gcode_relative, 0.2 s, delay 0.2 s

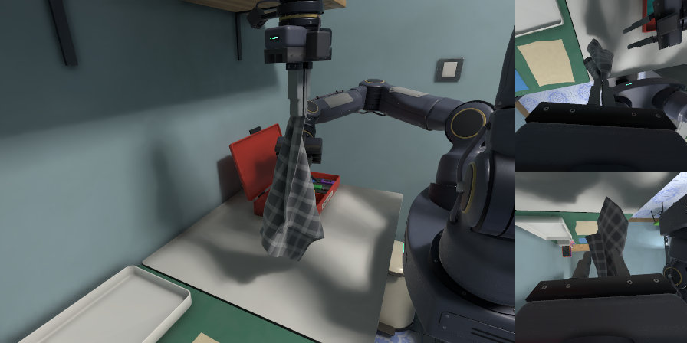R 419 75 196, -20 84 -51, -97 -23 0, 38. L 367 180 377, 0 0 -100, -30 -96 0, 3. Base. Camera 190 631 451, 47 -81 -36, -87 -49 -4

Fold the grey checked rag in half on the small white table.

T1 G91 G1 X-16.6 Y-6.1 Z4.6 A0.0 B0.0 C-0.4 S37.7
T2 G91 G1 X-0.4 Y-0.4 Z0.3 A0.0 B0.1 C-14.0 S5.9
